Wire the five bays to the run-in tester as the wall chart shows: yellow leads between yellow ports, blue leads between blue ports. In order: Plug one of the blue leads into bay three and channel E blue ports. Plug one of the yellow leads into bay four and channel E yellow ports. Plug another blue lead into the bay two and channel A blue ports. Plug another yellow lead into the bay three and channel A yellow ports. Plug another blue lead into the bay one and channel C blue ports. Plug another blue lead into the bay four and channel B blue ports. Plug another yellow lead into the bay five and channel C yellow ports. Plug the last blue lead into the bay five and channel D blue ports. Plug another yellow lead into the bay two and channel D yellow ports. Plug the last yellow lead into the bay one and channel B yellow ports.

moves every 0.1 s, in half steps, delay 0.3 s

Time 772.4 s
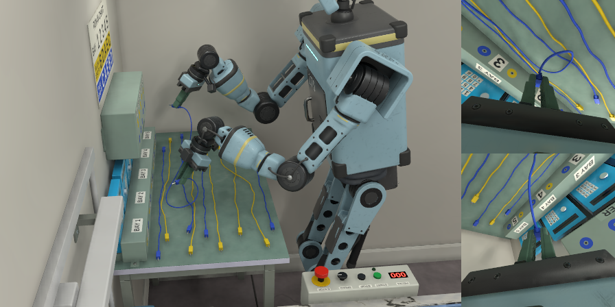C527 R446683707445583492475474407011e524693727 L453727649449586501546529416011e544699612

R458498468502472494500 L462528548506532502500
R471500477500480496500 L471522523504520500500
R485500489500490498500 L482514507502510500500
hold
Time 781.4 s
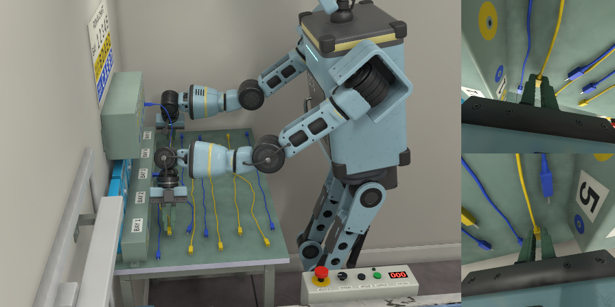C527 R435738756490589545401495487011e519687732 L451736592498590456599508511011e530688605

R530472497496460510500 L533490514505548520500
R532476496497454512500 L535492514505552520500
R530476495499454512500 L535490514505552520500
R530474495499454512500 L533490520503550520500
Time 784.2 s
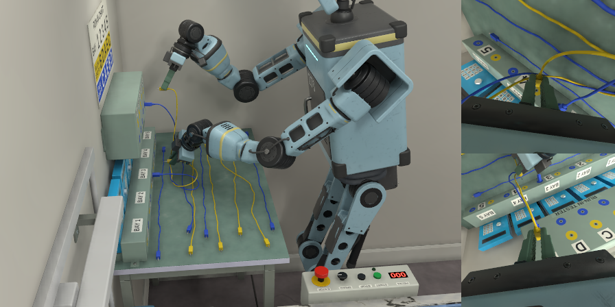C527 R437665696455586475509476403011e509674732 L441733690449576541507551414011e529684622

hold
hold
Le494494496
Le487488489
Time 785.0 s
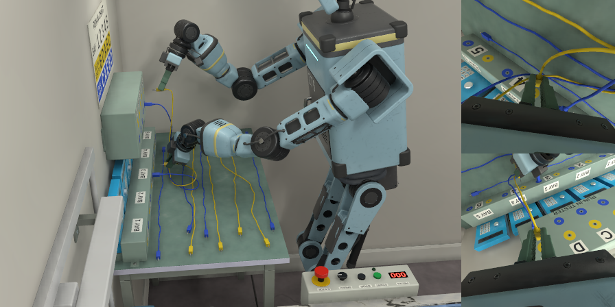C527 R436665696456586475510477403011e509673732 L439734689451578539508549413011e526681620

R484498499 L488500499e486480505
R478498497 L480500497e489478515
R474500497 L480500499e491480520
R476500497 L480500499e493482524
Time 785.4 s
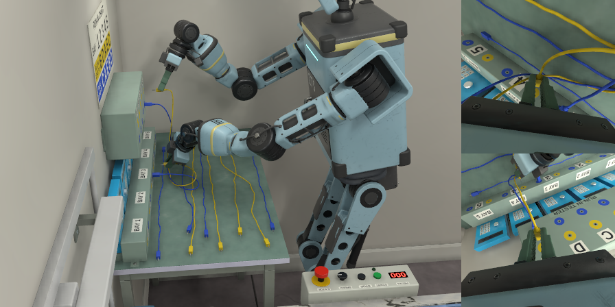C527 R435665696456586475509477403011e508672731 L439735689451578539508549413011e523677619

R480498497 L482500499e493482524
R482498497 L486500499e495484522
R486500497 L488498499498498500500e497486518
R490500498 L492500498
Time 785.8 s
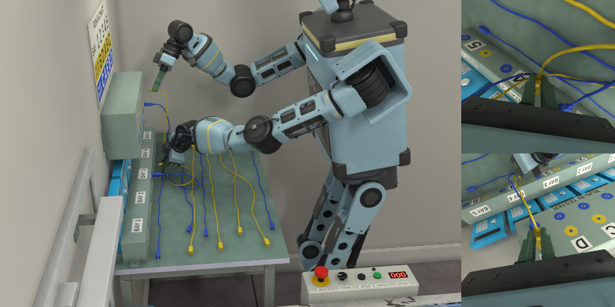C527 R429665695456586475509477403011e506669731 L434735689451578540508549413011e522673624

hold
hold
R490500498 L492500498500500500500
R484500499 L488500499
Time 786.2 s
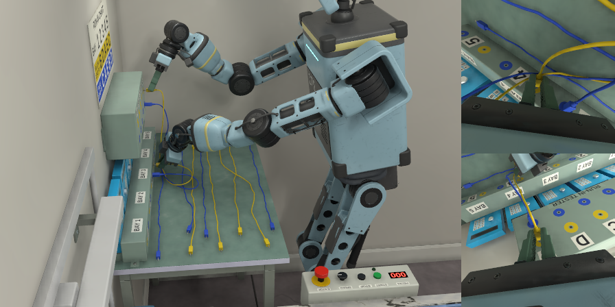C527 R427665695456586475510477403011e505668730 L432734689451578539509549413011e521671627

R478500499
R480500499
R482500499
hold
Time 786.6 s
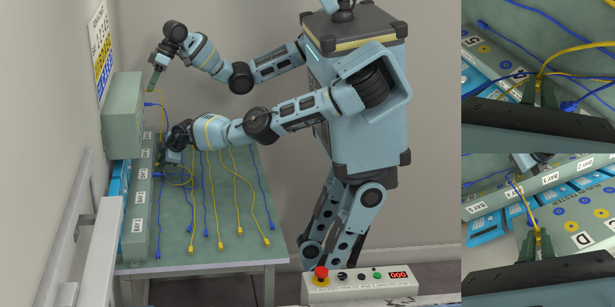C527 R426665695457586475509477403011e505666730 L431734689451578539509549413011e521669629

hold
L496502500512500501500
L494502500524500503500
L492502500528500505500
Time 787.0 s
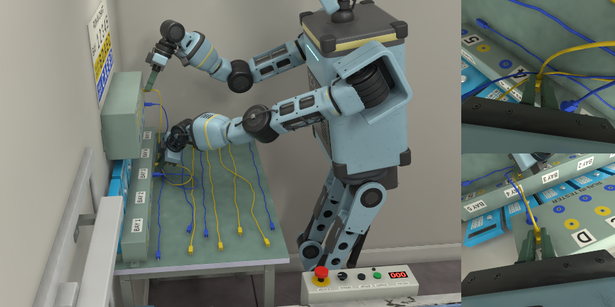C527 R424665695457587475510477403011e504665729 L431734689451578539509549413011e521669629

L490502500526500503500
L484502499516500501500
L480502499
R490500498
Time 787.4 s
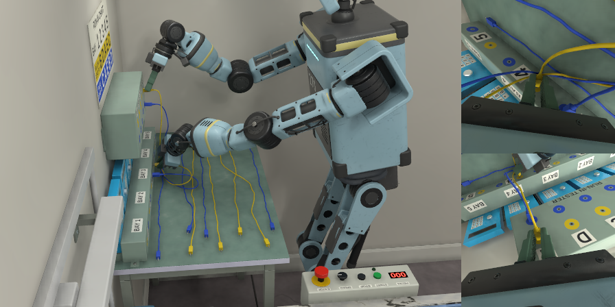C527 R424665695457587475509477403011e504665729 L431734689450570551507562422011e522674624

hold
hold
R496500500 L494502500
R500500500 L498502500
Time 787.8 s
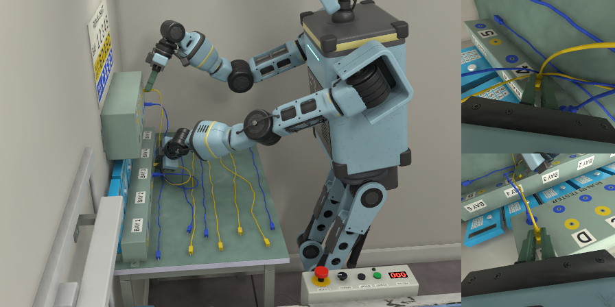C527 R424665695457587475509477403011e504665729 L429734689450568554507566425011e522671627

L500502500
R500500500
hold
hold
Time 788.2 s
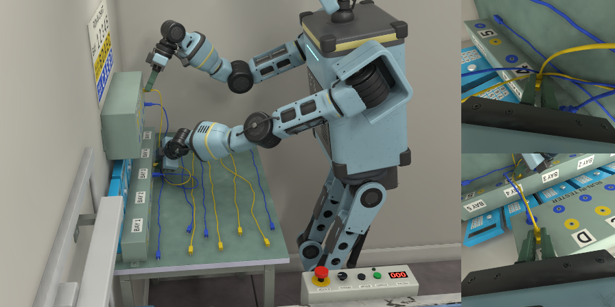C527 R424665695456586475509477403011e505666730 L430734689450567554507566425011e522674624

R500500500500500500515 L500502500500500500515
hold
hold
hold
R504498502 L504494498
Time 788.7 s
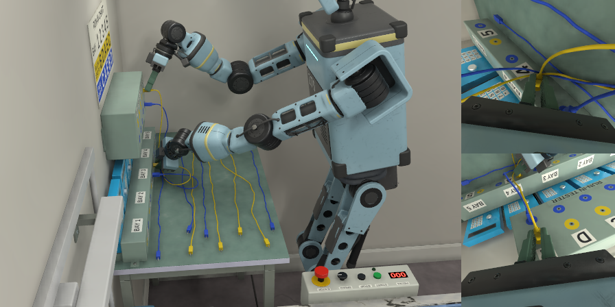C527 R424665695456586475509477403023e505666730 L430734689450567554507566425020e522674625

R510492504 L514488493500498502500
R520486507498504502500 L526480491502496504500
R529486513498506504500 L538468496504492506500e521542429
R533488518498508506500 L544460504504488506500e523540441
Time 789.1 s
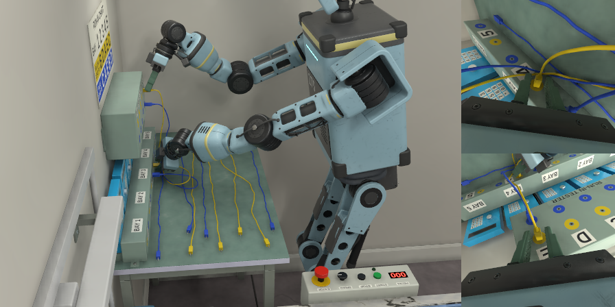C527 R425665695456586475509477403026e505667730 L430734688449567554507566425026e523677620

R537490524496512508500 L550458508504486508500
R550500536495522512500 L563456511504478508500
R558504547495528516500 L575448510504472508500
R551524554495534512500 L594458503500466506500
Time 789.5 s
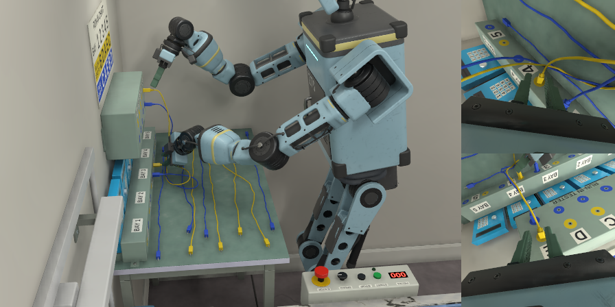C527 R432662698451584476506475403026e508673733 L439727688443564552510568427026e529686607

R535546562498542504500 L610476489496460502500e577560514
R519568565500546496500 L594490461494454494500e567546513
R507578566502546490500 L567498433489452489500
R501586566503546486500 L542506408487450481500
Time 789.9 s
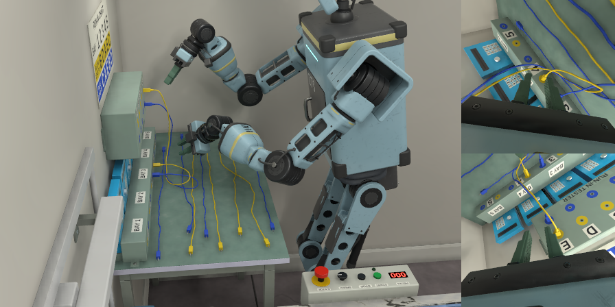C527 R443665708439578486486471405026e518686738 L458718688430561538522569431026e544700607

R501588564503548486500 L527512391487450477500e516510501
R501586566501548488500 L518514381487450473500e506502494
R501586566501546488500 L518514377487450471500e500498494
R501584566503546488500 L508514375488450469500e490494492
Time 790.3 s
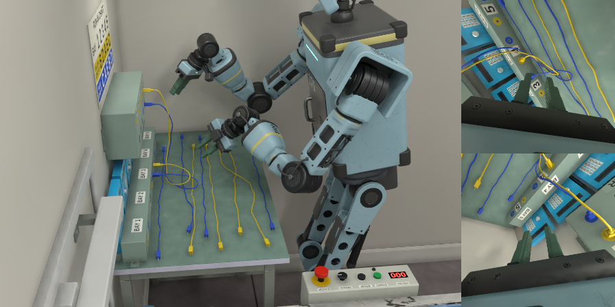C527 R445682723443582508452475416026e525693741 L471717672428570507553560440026e552705607

R501586566503548488500 L496522376490452466500e480490493
R499584566503546488500 L478526377490454466500e468482494
R497580566503546486500 L462530382492454466500e454472494
R495578566503544486500 L456532388494456468500e446464495
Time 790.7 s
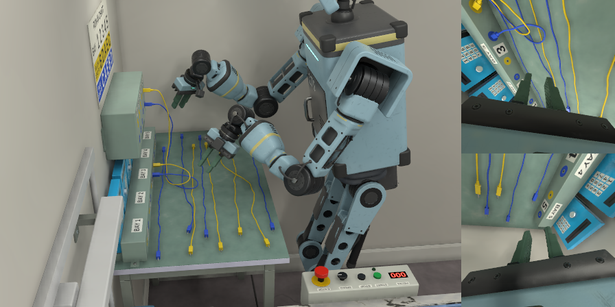C527 R445701738457586527423482438026e530697741 L474720645448582477583541461026e550704605

R495576562503542486500 L457530394495460470500
R497568556503538488500 L461524404495466474500
R496558548504532490500 L468520417497472478500
R498542534504524492500 L475516439497478484500
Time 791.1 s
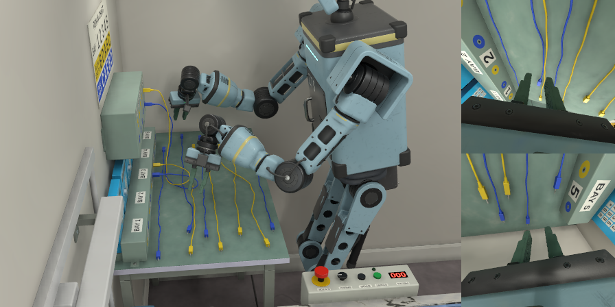C527 R444719753479589541406492468026e528695741 L466727619480590460598517491026e539696604

R499526522502516494500 L484510461498486490500
R498512510500508498500 L491504480500494494500
L498502492500498498500
hold
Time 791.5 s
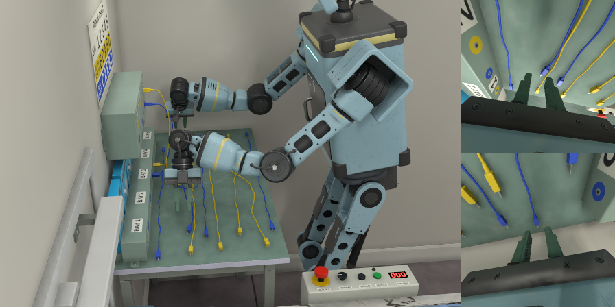C527 R444731762495589546400500490026e523691740 L459731603503590456599502511026e530688604

R500500500
L500500500500500500496
R500504502 L502504500500506500500
R500508504 L508510498500512500500
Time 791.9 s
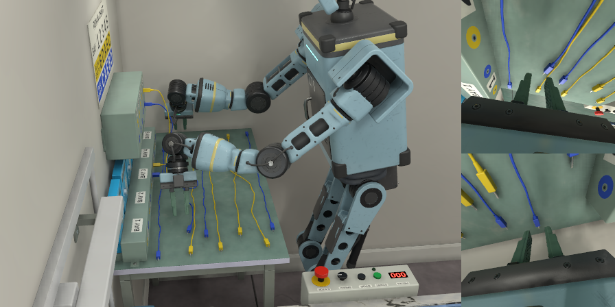C527 R444731763497589546400500492026e522691740 L458732601505590456599500513026e529687604

R502516508 L516518497500520500500
R503522512 L518522497500526500500
R503528514 L518526495500526500500
R501528512 L516526495500522500500
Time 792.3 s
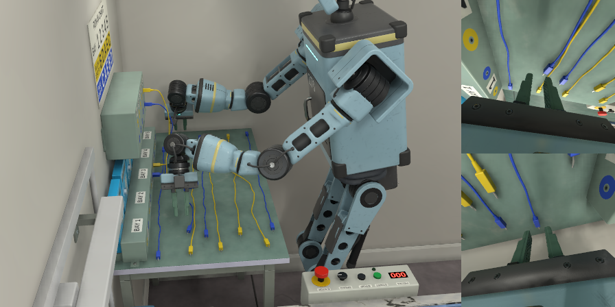C527 R444733764496589546400500492026e523691741 L460733601503590456600500506022e533690602

R500526508 L510524494500514500500
R500520506 L500520494500506500500
R500516504 L490512496
R500516502 L488508501
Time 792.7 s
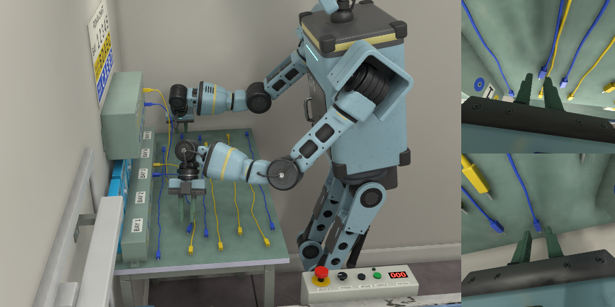C527 R444739767497589546400500492026e523691741 L463739600494590456599500488022e539696598

R498514502 L488512501
R498512500 L490518500
R496508500 L492522500
R496508500 L492524500
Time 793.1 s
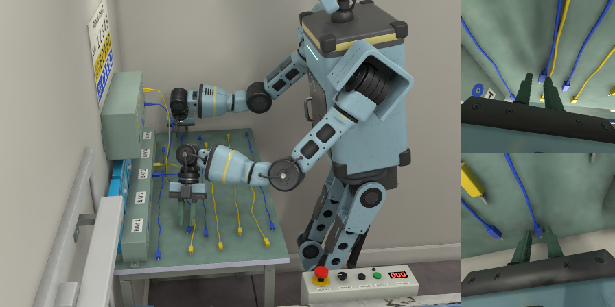C527 R445742768497589546400500492026e523691741 L462740599494589455599500487023e537694598

hold
hold
L492516500
L492510500
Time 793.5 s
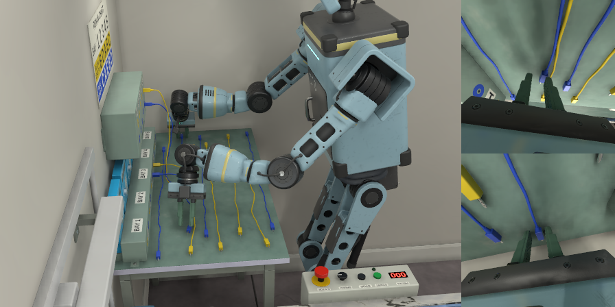C527 R445743768496589546400500492026e523691741 L462741599495589455599499487023e536693599

L490508500
L486508501
L486514501
L490520500
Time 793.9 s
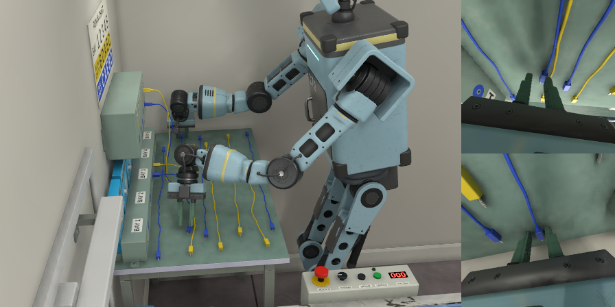C527 R445743768497589546400501492026e523691741 L462741599496589455599498487023e536694599

L492522500
L492524500
hold
hold
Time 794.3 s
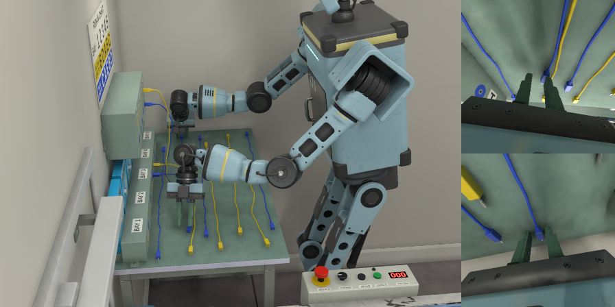C527 R445743768497589546400500492026e523691741 L461741599495589455599499487023e536693599

L496506498e505504488
L498490498
L506488496
L516494497
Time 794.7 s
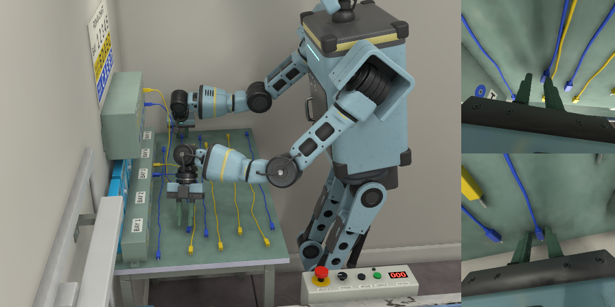C527 R445743768497589546400500492026e523691741 L461741599495589455599499487022e536693599

L516510499
L506516500
L500514500
L500512502
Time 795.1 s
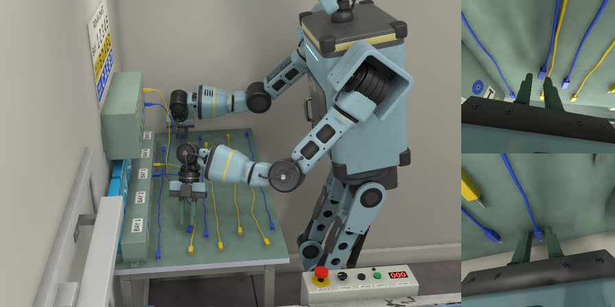C527 R444743768497589546400500492026e523691741 L464740599494589456599500487022e539695596

L496508502
L490504502
L486500503
L488502501
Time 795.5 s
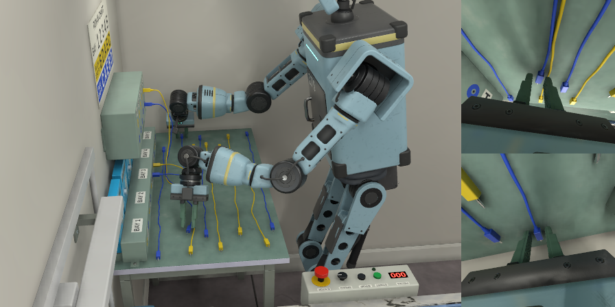C527 R444743768497589546400500492026e523691741 L463742599494589456599500487022e539696597

L492508500
L498514500
L500510502
hold
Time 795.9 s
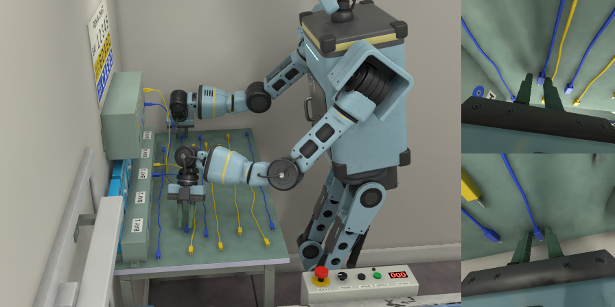C527 R444743768497589546400500492026e523691741 L461742599494589456599500487022e537694598

hold
L500504500
R500506500500500500474 L500504500500500500478
hold
hold
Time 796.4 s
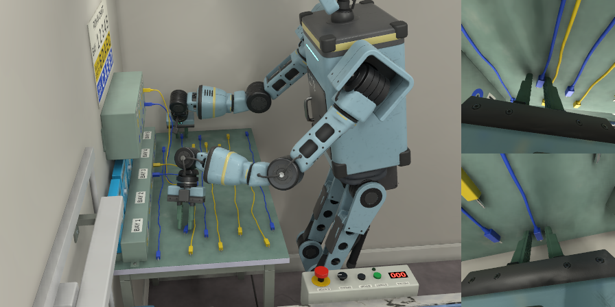C527 R444743768497589546400500492026e523691741 L461743599494589456599501487022e537694598

hold
R498504500 L498502500
R500496492500498502500 L498498496500502500500
R499484482498496502500 L498494492
